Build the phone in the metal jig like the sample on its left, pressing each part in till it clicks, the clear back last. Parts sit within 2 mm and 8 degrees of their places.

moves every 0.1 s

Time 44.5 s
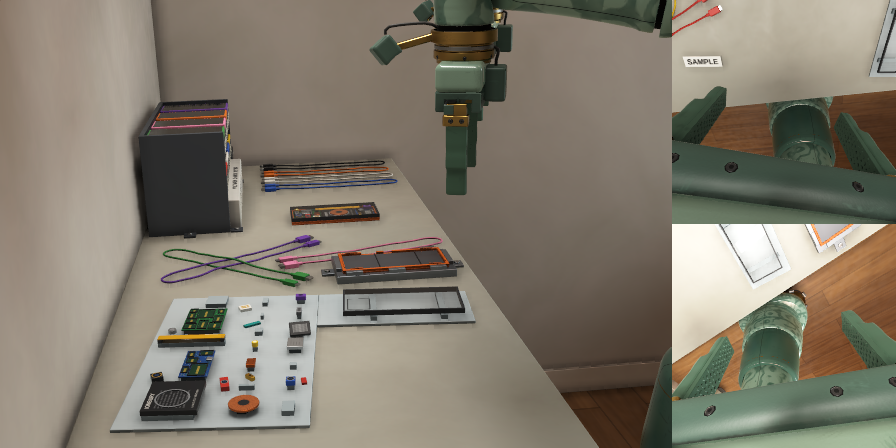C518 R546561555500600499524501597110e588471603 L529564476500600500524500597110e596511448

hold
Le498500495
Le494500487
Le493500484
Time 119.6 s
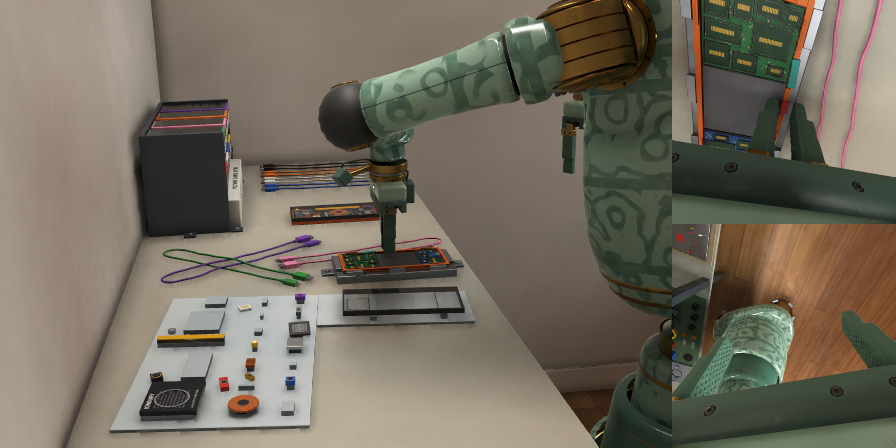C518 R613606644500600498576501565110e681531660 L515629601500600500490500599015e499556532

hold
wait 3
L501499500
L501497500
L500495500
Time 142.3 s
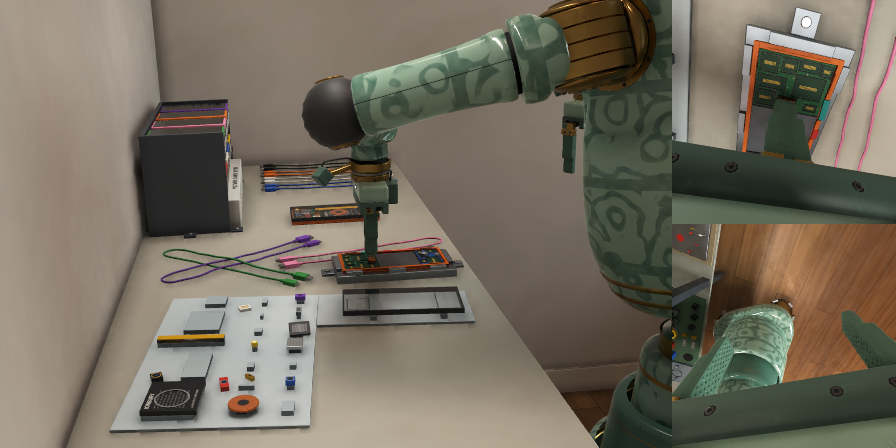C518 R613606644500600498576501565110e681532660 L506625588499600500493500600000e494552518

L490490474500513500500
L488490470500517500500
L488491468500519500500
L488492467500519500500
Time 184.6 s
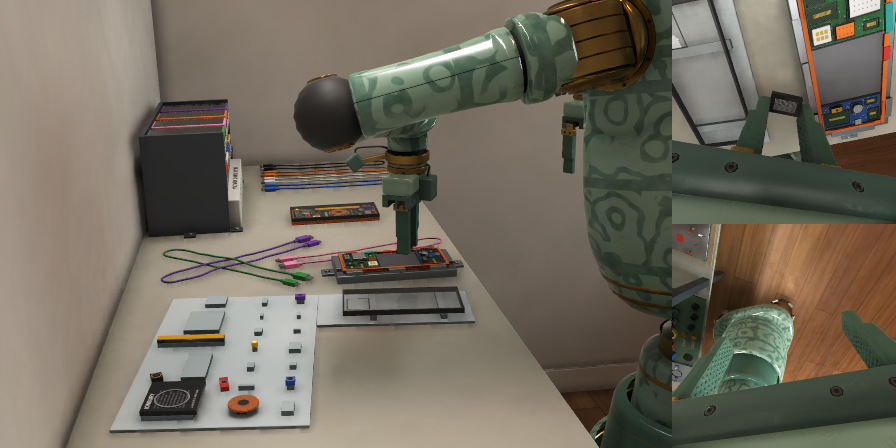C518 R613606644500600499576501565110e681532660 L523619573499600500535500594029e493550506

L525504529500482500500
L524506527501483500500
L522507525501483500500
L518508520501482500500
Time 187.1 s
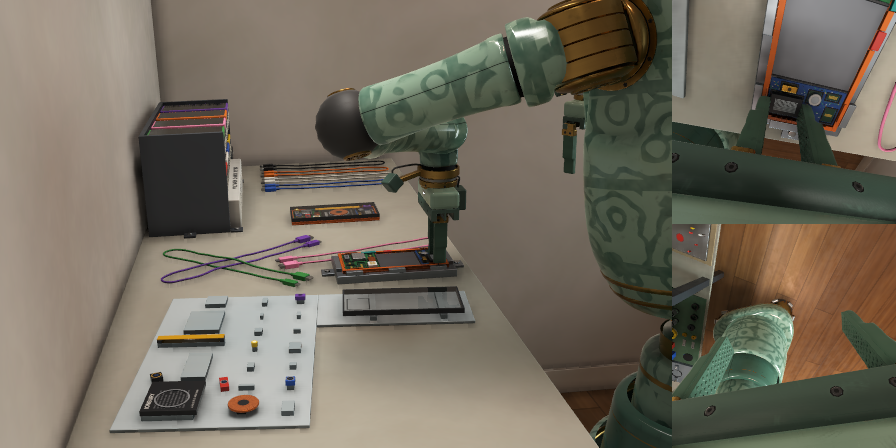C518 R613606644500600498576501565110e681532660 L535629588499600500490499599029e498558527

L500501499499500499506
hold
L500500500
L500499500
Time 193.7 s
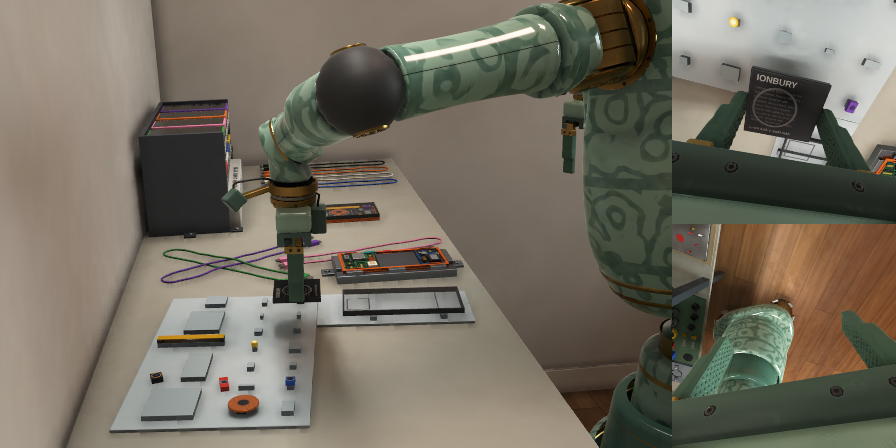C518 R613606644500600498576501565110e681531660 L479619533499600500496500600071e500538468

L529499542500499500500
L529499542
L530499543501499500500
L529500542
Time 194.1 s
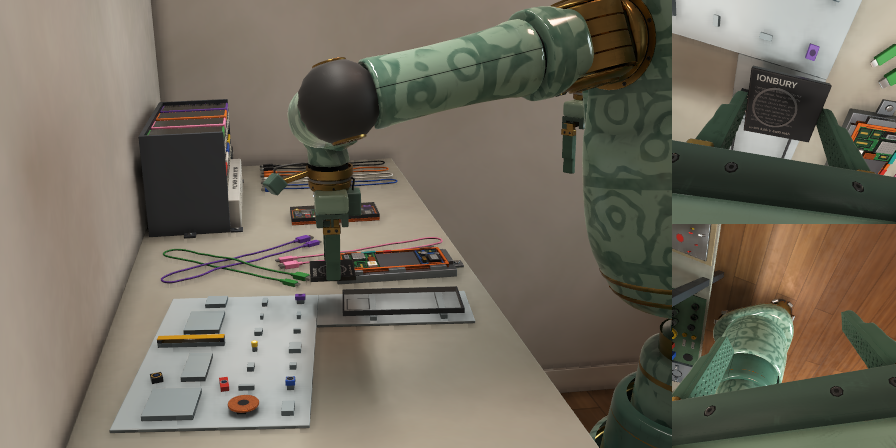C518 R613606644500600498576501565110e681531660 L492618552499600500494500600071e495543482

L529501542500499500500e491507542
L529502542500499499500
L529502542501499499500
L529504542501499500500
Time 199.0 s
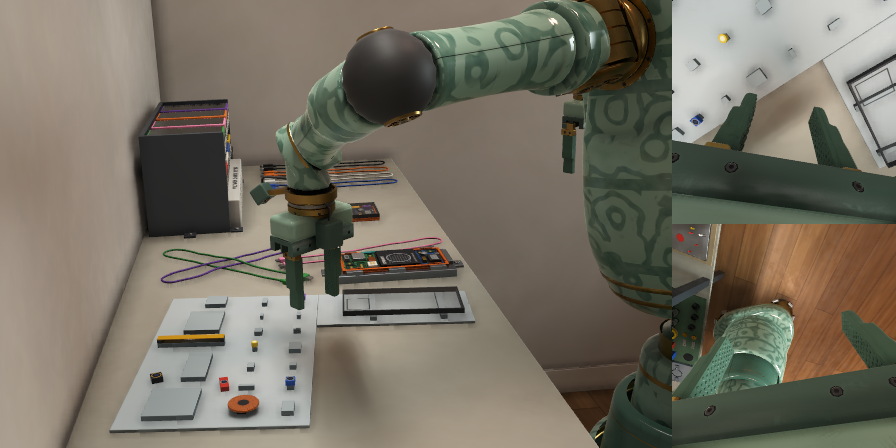C518 R613606644500600498576501565110e681532660 L483618516500600501576500566054e508532456

L477501450499519500500
L476502450499520500500
L477504450500520500500e516494484
L477506450500519501500
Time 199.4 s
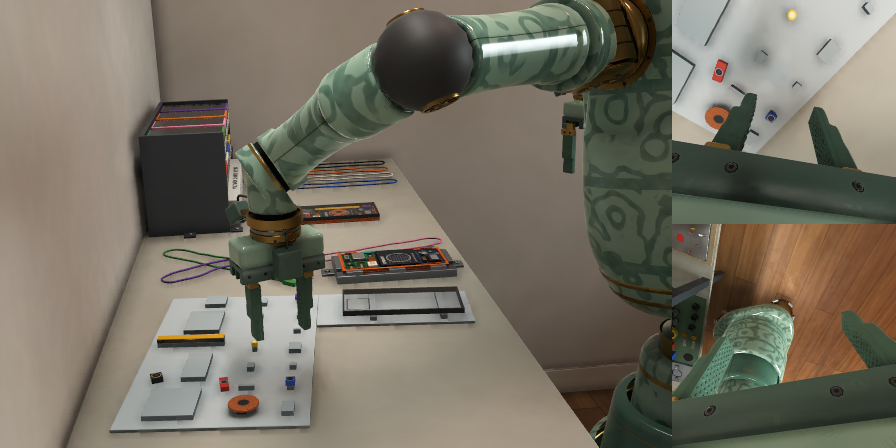C518 R613606644500600498576501565110e681531660 L474619497500600501590500544054e516528448

L477507452500519501500
L480510456499520500500
L483512463499520500500
L488514475500519501500
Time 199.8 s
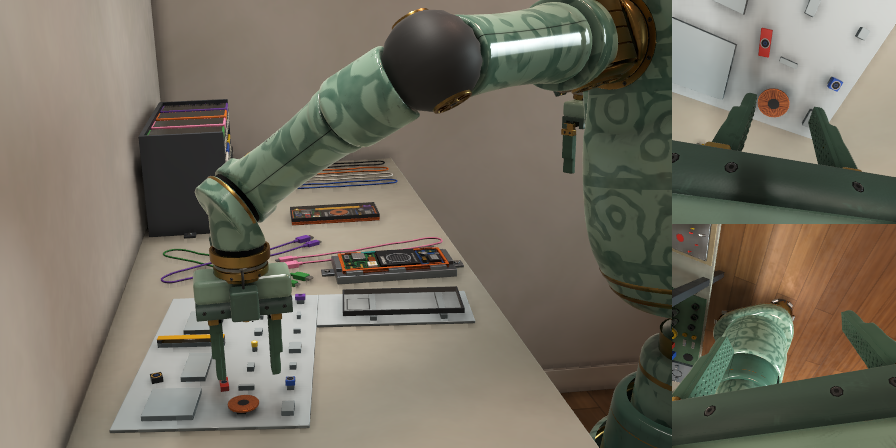C518 R613606644500600498576501565110e681531660 L465624476500600501599500513054e517528447

L493513486500518501500
L497508495499512501500
hold
L501500500
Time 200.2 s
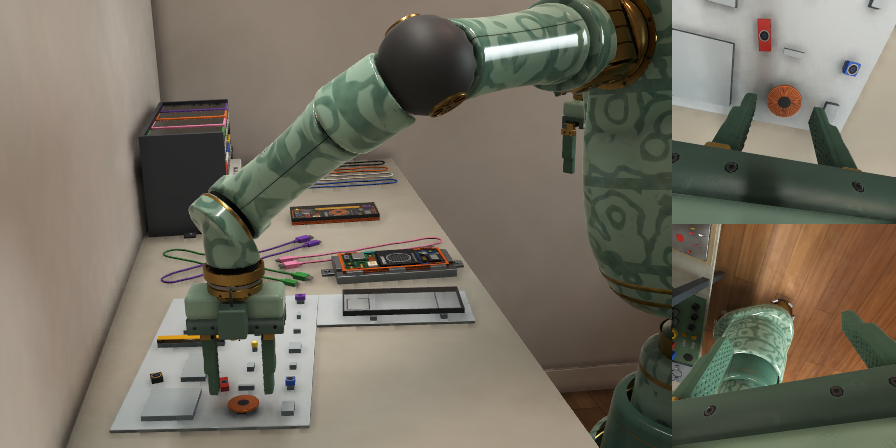C518 R613606644500600498576501565110e681531660 L464627474499600500600501499054e516529448

hold
L500500499500500500494
L500505500
L501510500
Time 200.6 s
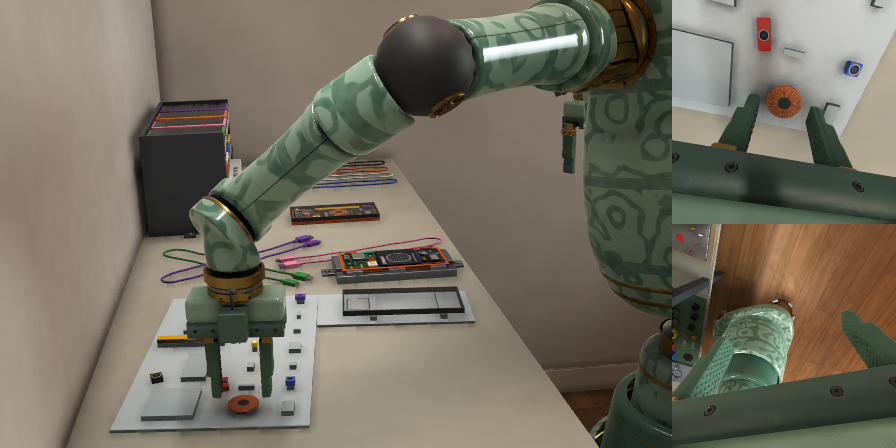C518 R613606644500600498576501565110e681531660 L464629474499600500600501499048e516529448

L501510500
L500507500
L500504500
hold
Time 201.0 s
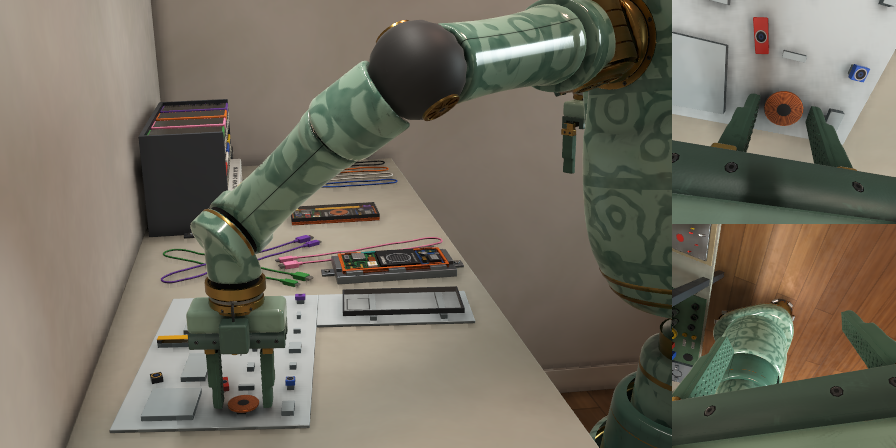C518 R613606644500600498576501565110e681531660 L464632474499600500600501499048e514530450

hold
L500499500500500500486
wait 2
L500500500500500500495
hold
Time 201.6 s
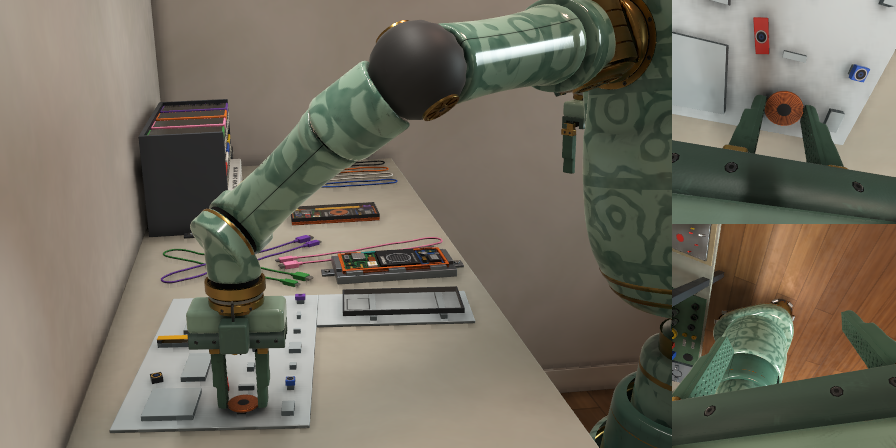C518 R613606644500600498576501565110e681531660 L464632474499600500600501499036e514530450

hold
L501499500
L501496500
L501491501
L506486512
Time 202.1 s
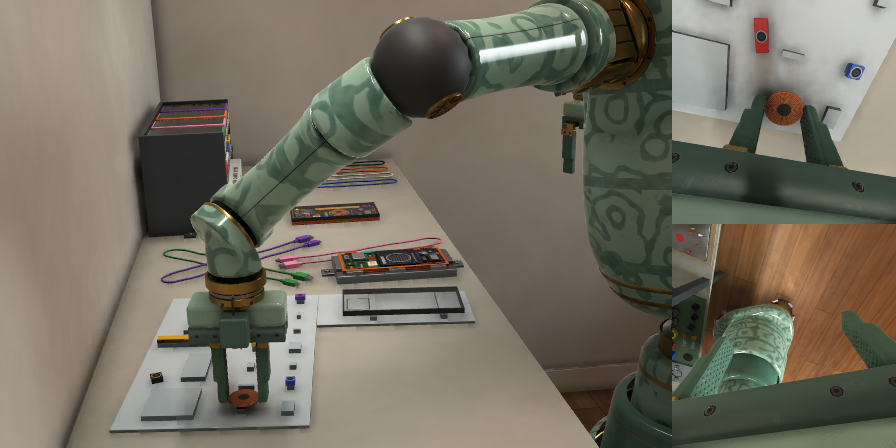C518 R613606644500600498576501565110e681531660 L464630474499600500600501499036e515529449

L512483526500499500500
L518483537e503500497
L522485544500499499500
L524488548501499499500
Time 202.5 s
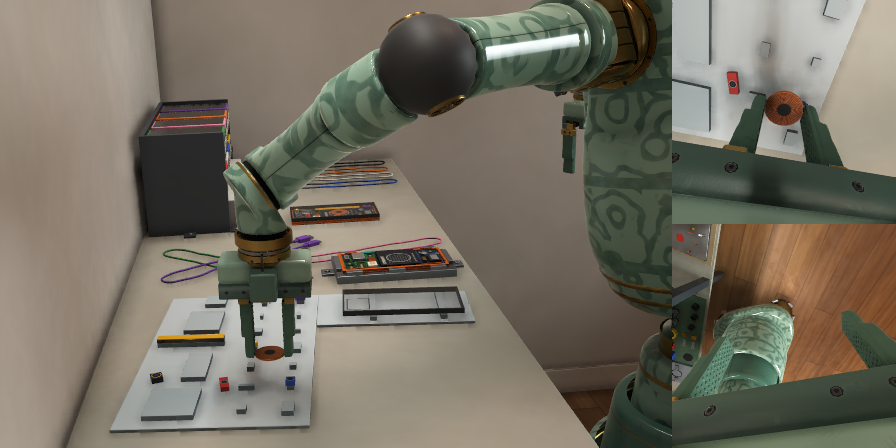C518 R613606644500600498576501565110e681531660 L471623489499600500600501500036e516528448

L524491549
L524492549500498500500
L524494549
L524495549
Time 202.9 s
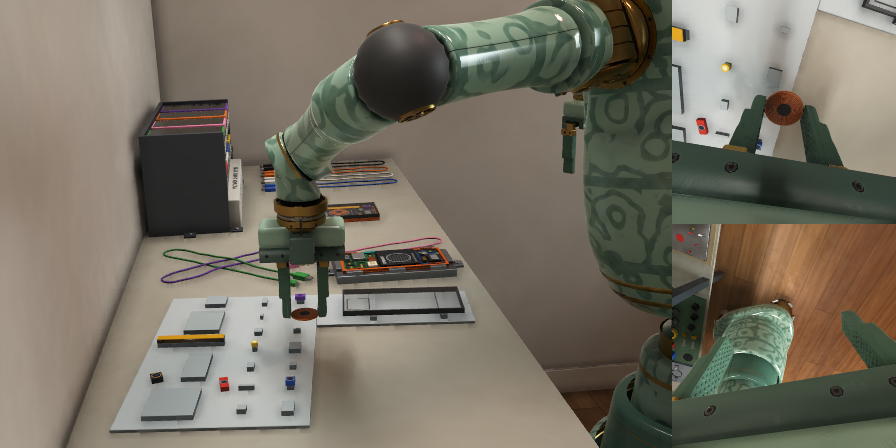C518 R613606644500600498576501565110e681531660 L483619514499600500600501502036e511531453

L524496549501499499500
L524497548501498499500
L524498548500498500500
L524498549
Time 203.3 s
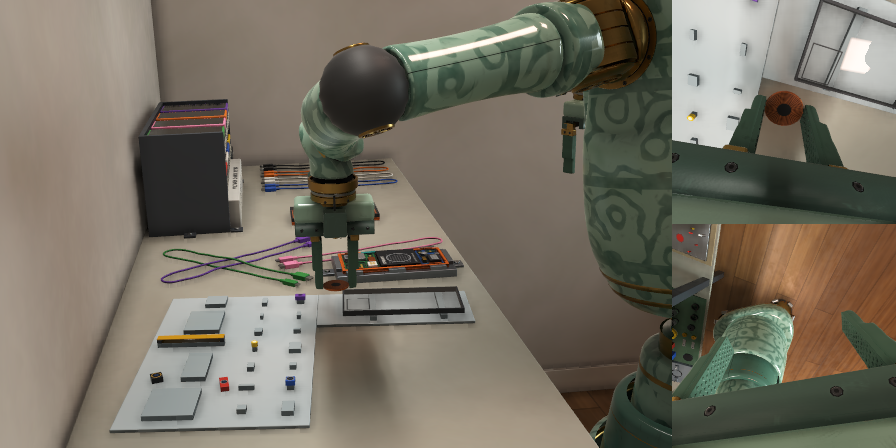C518 R613606644500600499576501565110e681531660 L493618535499600500600501505036e502537465

L524499549500499500500
L524500549501499500500e483513545
L524500549501499500500e485510548
L523501548e488509550
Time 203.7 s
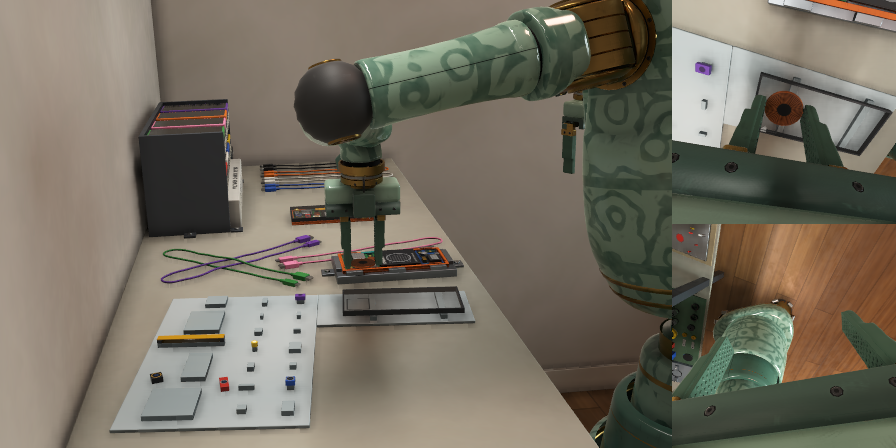C518 R613606644500600498576501565110e681531660 L504618557499600500600501506036e494543485

L523502548500498499500e492510550
L524504548
L524505548501499500500
L521506543501499500500
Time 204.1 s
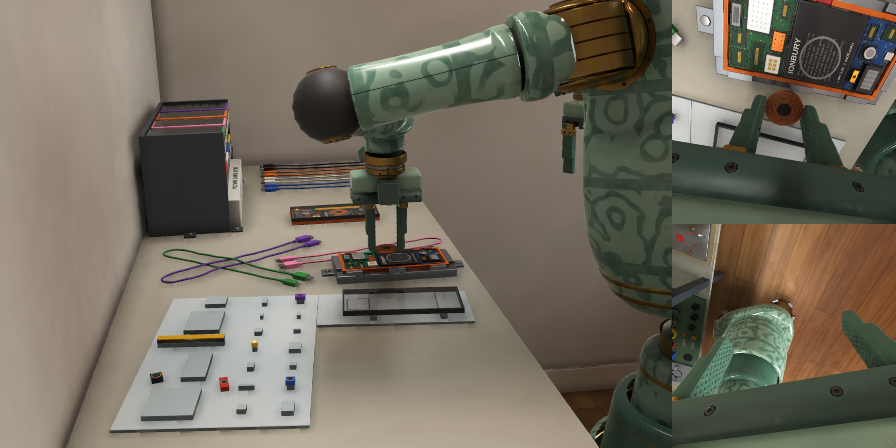C518 R613606644500600499576501565110e681531660 L513620576500600500600500508036e492548508

L518508536501499500500
L513510525501499500500
L508510515501498500500
L503506507
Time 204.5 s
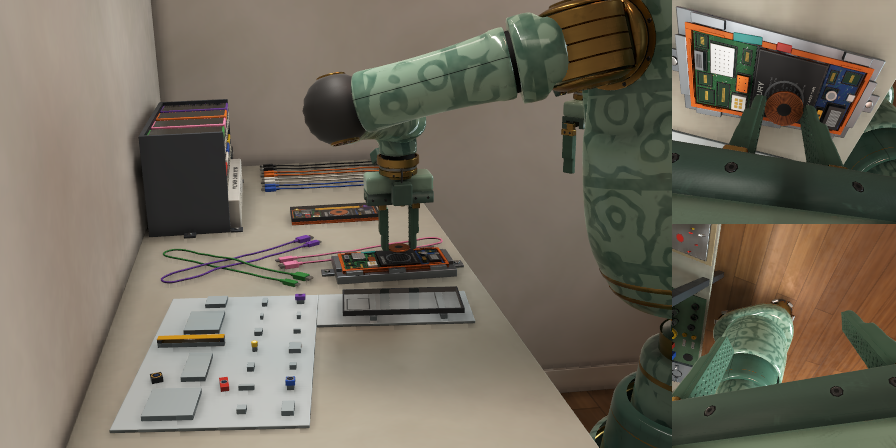C518 R613606644500600498576501565110e681532660 L519625589500600500599500510036e495551521

hold
hold
hold
hold
L500504499
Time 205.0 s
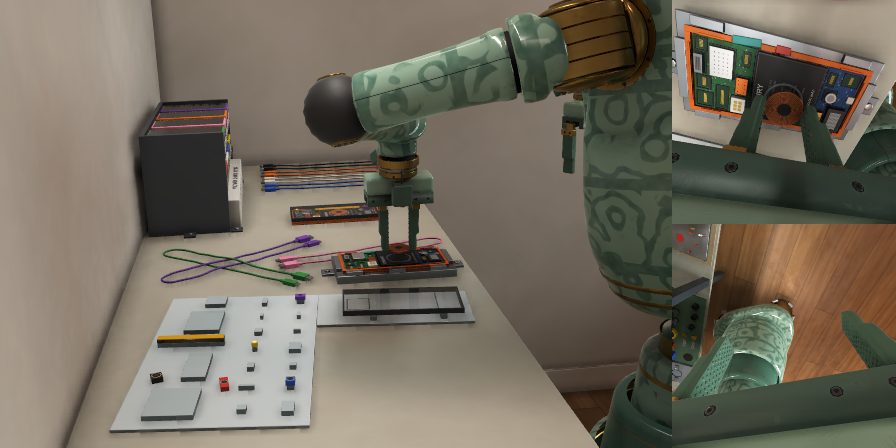C518 R613606644500600498576501565110e681532660 L519625589500600501599500510036e495552522

L500508499
L500508499
L500506499
L500503499
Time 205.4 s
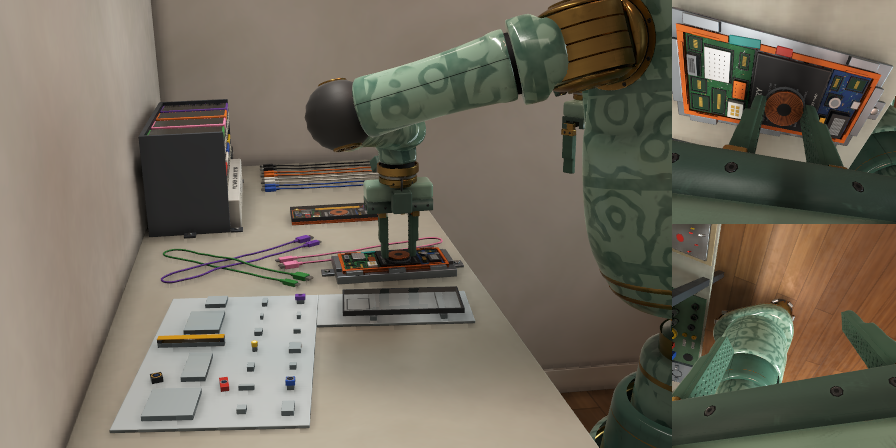C518 R613606644500600498576501565110e681532660 L519628588500600501599500511036e495554522

L500501500
hold
L500500500499500500510
L500500499500500500506
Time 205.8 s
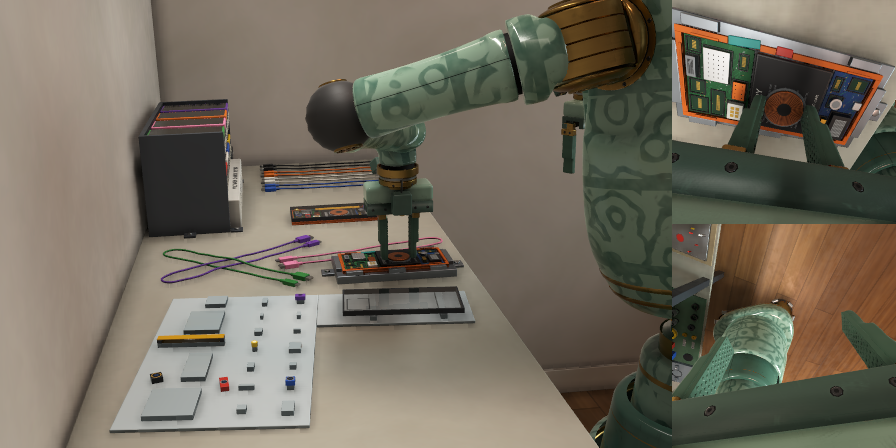C518 R613606644500600498576501565110e681532660 L518628588500600500599500511046e496554522

hold
L500497499
L500494500
L501494500
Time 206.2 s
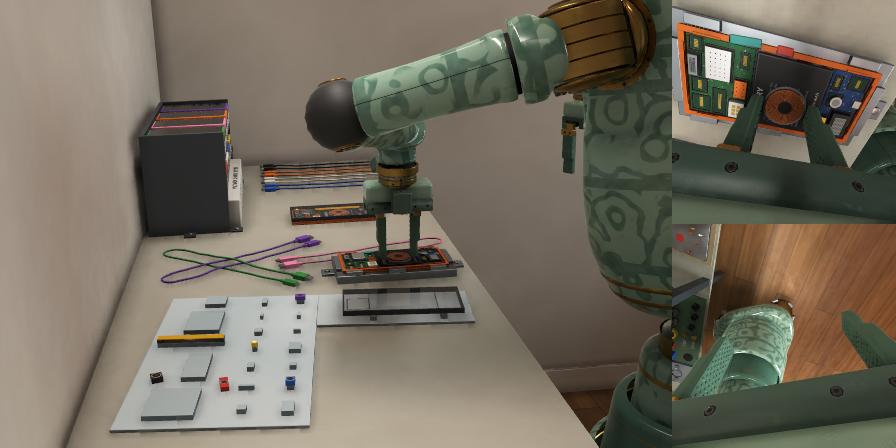C518 R613606644500600498576501565110e681532660 L518627588500600501599500510042e495553522

L501497500
hold
L500500500500500500460
L500500500500500500460
